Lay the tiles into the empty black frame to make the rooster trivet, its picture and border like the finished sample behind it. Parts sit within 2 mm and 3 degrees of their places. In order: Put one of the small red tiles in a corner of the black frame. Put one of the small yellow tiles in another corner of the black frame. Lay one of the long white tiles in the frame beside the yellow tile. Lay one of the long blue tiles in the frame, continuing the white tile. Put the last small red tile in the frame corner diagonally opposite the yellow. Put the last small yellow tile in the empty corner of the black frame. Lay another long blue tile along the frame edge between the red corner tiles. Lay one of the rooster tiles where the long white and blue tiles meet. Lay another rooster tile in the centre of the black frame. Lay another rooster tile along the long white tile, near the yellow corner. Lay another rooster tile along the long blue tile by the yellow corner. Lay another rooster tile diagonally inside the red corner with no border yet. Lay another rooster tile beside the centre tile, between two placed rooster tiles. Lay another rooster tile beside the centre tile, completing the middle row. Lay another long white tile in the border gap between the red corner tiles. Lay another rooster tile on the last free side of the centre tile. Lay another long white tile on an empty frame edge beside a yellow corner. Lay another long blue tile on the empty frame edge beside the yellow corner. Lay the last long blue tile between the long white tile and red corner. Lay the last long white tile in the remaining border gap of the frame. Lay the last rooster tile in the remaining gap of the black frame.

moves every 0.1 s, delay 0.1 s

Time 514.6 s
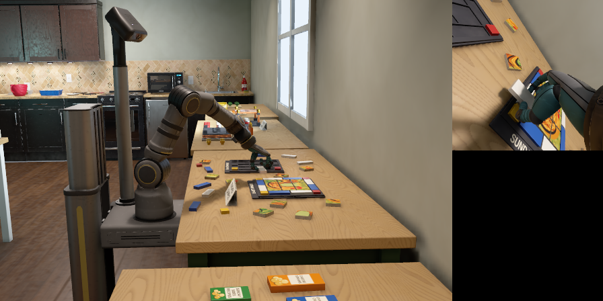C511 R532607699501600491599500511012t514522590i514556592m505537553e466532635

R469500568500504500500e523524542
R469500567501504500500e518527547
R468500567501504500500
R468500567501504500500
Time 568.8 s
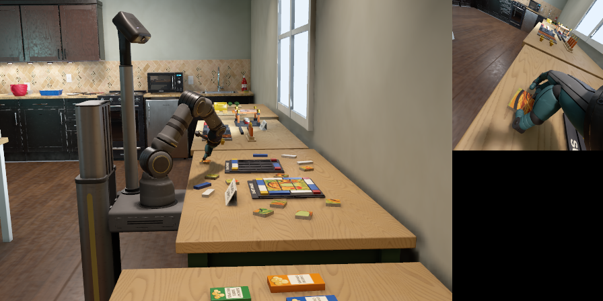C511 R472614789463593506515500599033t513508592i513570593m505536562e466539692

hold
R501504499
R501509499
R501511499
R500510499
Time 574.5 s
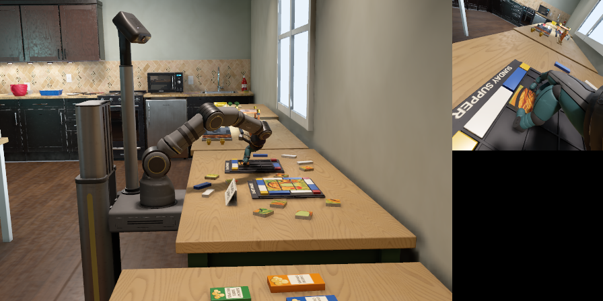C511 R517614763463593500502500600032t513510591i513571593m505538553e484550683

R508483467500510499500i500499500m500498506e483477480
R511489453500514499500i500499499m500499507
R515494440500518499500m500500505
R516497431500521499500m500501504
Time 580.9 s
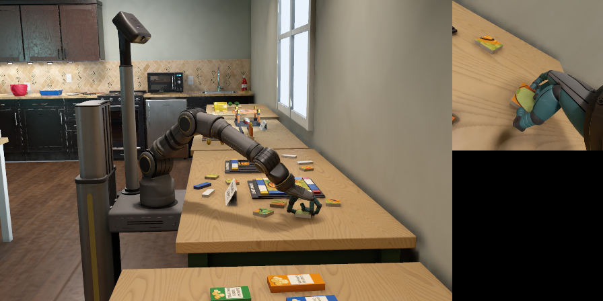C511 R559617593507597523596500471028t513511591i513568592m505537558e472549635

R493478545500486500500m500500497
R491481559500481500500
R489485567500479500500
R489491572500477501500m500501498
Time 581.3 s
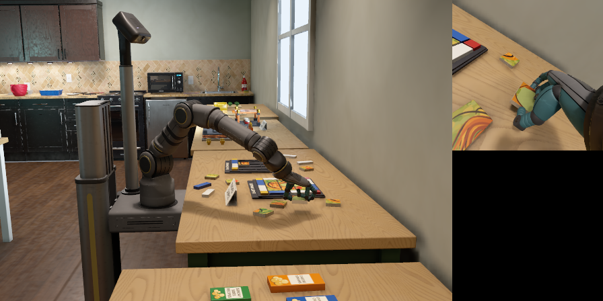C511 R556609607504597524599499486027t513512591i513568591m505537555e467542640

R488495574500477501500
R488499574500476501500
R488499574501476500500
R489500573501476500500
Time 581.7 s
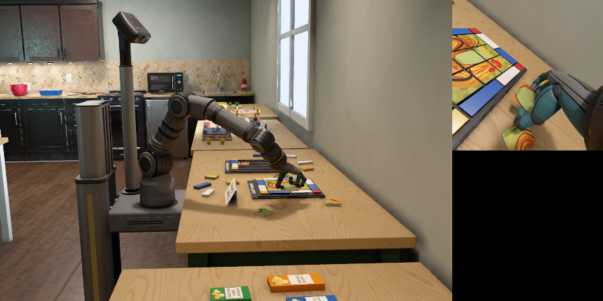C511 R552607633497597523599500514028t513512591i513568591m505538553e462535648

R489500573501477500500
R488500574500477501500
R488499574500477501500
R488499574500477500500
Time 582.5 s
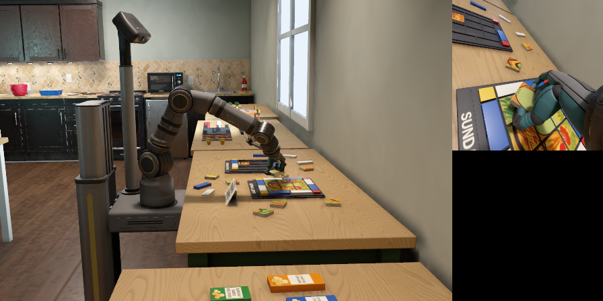C511 R544607685484597518576500565028t513512591i513568591m505538553e461532658

R488499574500477500500
R488499574500477500500
R488500574501477500500
R488500573501477500500
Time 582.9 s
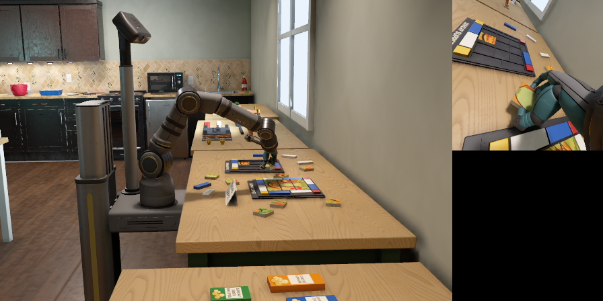C511 R539607711480597513555500584028t513512591i513568591m505538553e466534663

R488499574501477500500
R488499573500477500500
R488500573500477500500
R489502567500479500500
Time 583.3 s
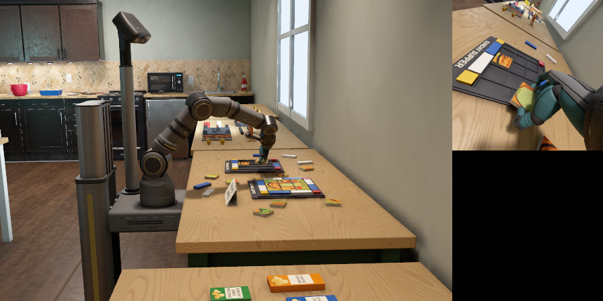C511 R535607737477597507529500596028t513512591i513568591m505538553e476540671

R490505559501482500500
R492508545501486500500
R494511531501490500500
R497511517
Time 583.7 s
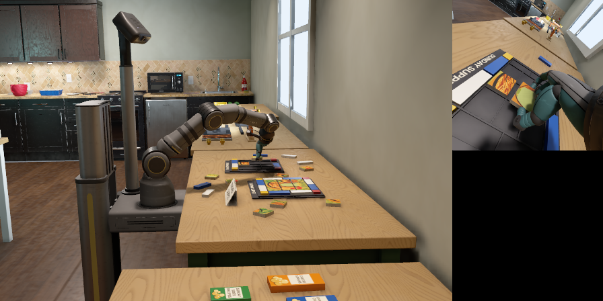C511 R532609759475597501505500600028t513512591i513568591m505538553e484551683

R499509507
R500505501
hold
hold
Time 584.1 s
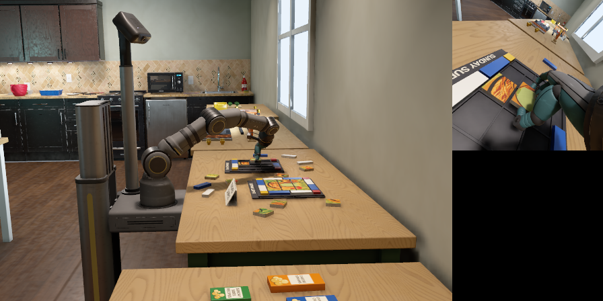C511 R531612763475597500501500600028t513512591i513568591m505538553e486555687

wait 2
R500500499
R500500498
R500500497
hold
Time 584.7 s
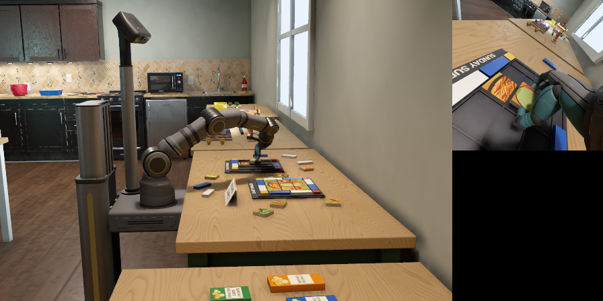C511 R531613763476597500501500600028t513512591i513568591m505538553e486555687

hold
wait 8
R500501499500499500500
R499504499500498500500
R499506499
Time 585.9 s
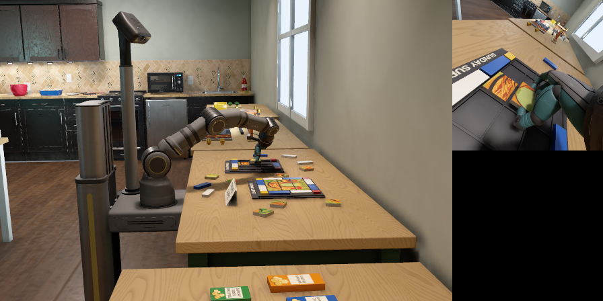C511 R531613763476597500501500600028t513512591i513568591m505538553e486555686

R499507500
R500505499
R500504499
hold
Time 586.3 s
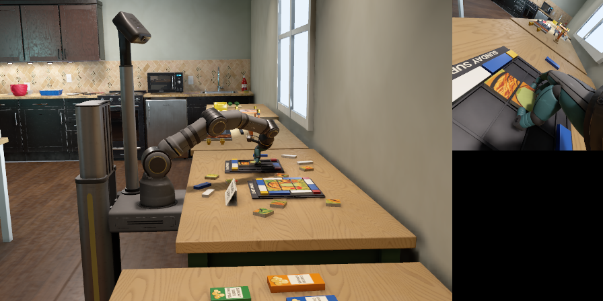C511 R530615763475597500499500600028t513512591i513568591m505538553e486556687

hold
hold
hold
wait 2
R500498499500501498500
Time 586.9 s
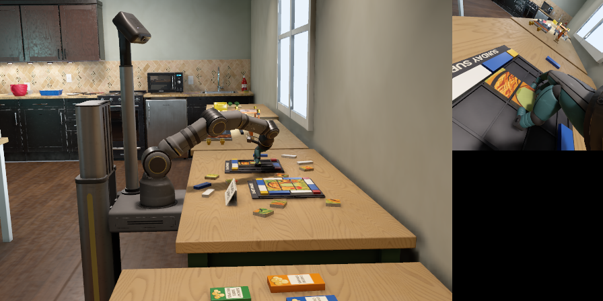C511 R530616763475597500499500600028t513512591i513568591m505538553e487556687

R500496499500503497500
R500497499
R500499499
R500501499
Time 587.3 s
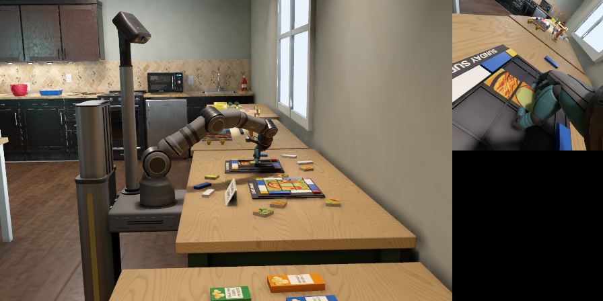C511 R531615763478598500502500600028t513512591i513568591m505538553e485554686

R500501499
hold
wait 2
R500500500t500502500i500497500
Rt500499500i500499500
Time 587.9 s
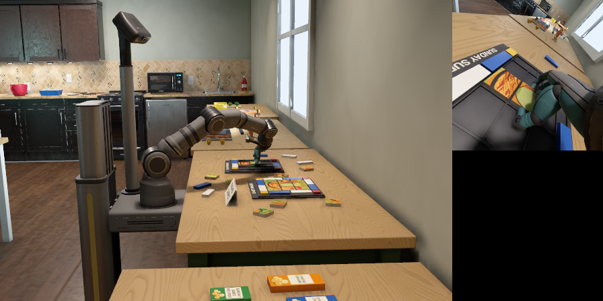C511 R531616763478598500502500600028t513512591i513568591m505538553e486554686

R500499499t499499500i500501500
R500496499t499499500i500502500
R500491499t500498501i500502502
R501485498t500498501i500502502
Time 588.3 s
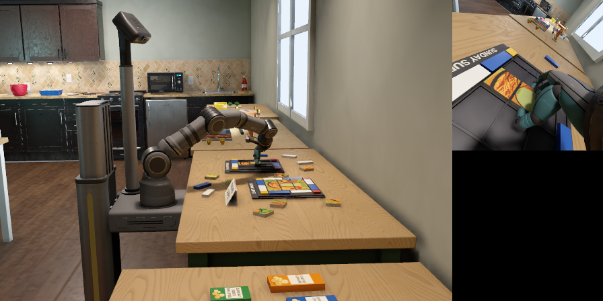C511 R531616763478598500502500600030t513511591i513569592m505538553e485554686

R503481492500502500500t500497501i500501501m500500501
R507479483500506500500t500498501m500499504
R513482468500511501500m500500505
R518488455501516501500i500499500m500500505
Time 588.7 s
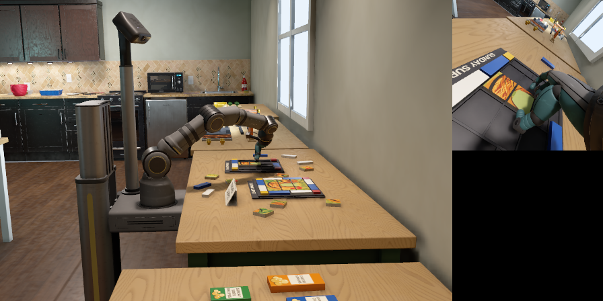C511 R532610760478598501504500600034t512508592i513571593m505537555e484552684

R524494442501520502500m500500505
R527497433501523502500m500499504
R529499428500525503500
R529499427500526503500
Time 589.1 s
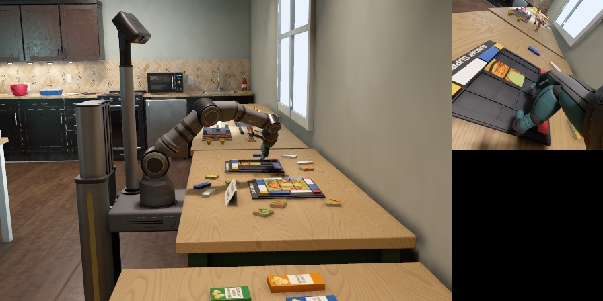C511 R539607743477597507526499596033t512508592i513571593m505537561e480545674

R529500427501526502500
R529500428501526502500
R529500428501526502500
R529500428501525502500
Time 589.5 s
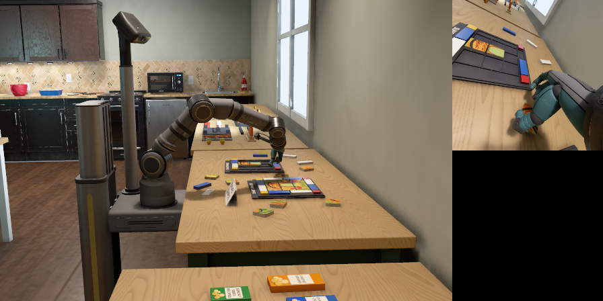C511 R549607717478596515555500583033t512508592i513571593m505536562e476541664

R529500427502525502500
R529500427502526502500
R529500427502526501500
R529500428502526501500
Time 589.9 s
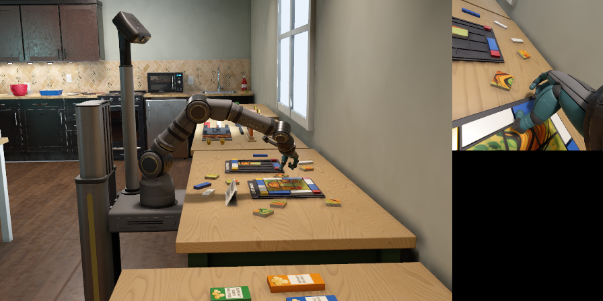C511 R560607692481595524578500562033t512508592i513571593m505536562e475541657

R529500428502526501500
R529500428502526501500
R529500428502525501500
R528500428502525500500
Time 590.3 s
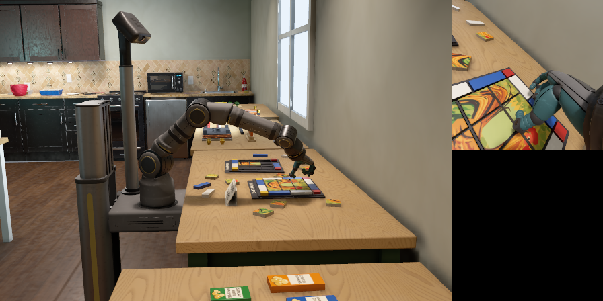C511 R570607667489594531594500534033t512508592i513571593m505536562e477544651

R528500429502526500500
R528501430502526500500
R526505435501524500500
R523510443501521500500
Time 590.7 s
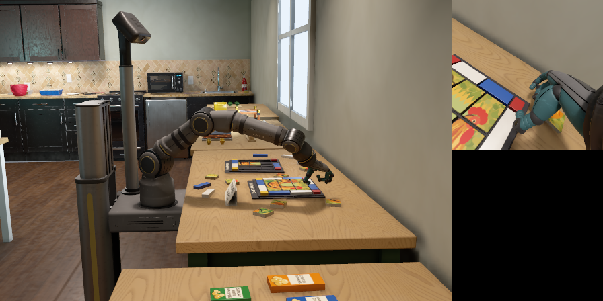C511 R580607642498593536600500504033t512508592i513571593m505536562e482552646

R517513456501516499500
R512515470501511499500
R507513483500506499500
R503510493
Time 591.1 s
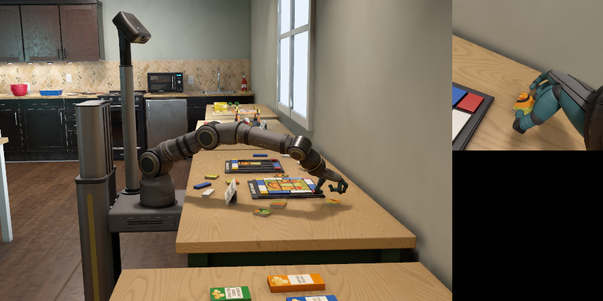C511 R587611625506593537598500483033t512508592i513571593m505536562e487563641

R501506498
R500503500
hold
hold
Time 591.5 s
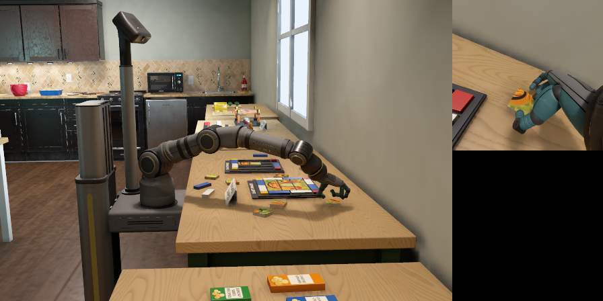C511 R588614623508593537598500480033t512508592i513571593m505536562e487565641

hold
hold
hold
R500500501
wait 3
R500505500
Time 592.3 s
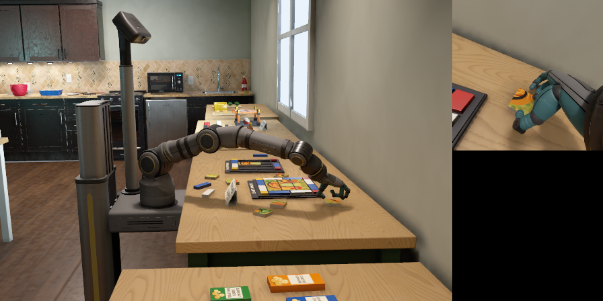C511 R588614623508593537598500480033t512508592i513571593m505536562e487565641

R500509500500499500500
R500512500
R500510500
hold
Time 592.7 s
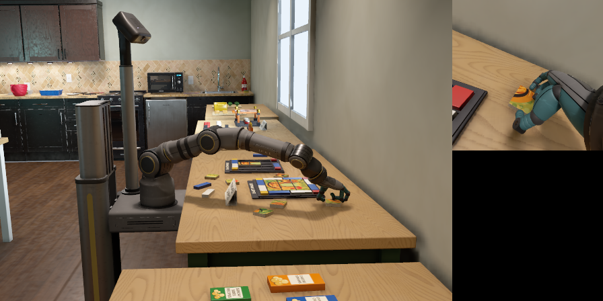C511 R588617623507593537598500481033t512508592i513571593m505536562e487566641

R500503501
hold
hold
hold
Rt500503498i500498498
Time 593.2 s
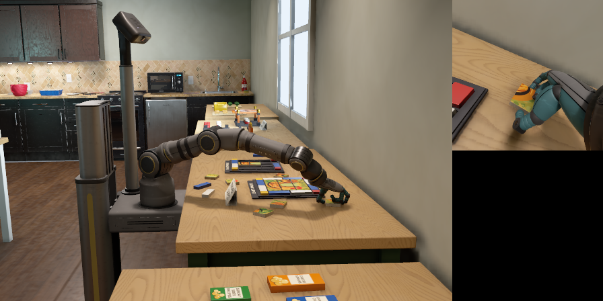C511 R588619623507593537598500481033t512508592i513571593m505536562e487566640

Rt501509498i501492498
Rt501506499i500499500
Rt500502500i500498500m500500499
R500499499t500503499i500496499m500500497
R500497499t500502500
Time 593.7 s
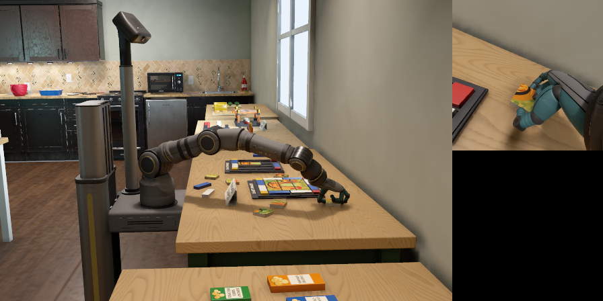C511 R588619623507593537598500481029t513511591i513569592m505536562e487566640

R499493501t500504499i501495498m500500497
R496486507500499500500t500506499i501494498m500500497
R492480515499499500500
R485477528498499500500m500500497
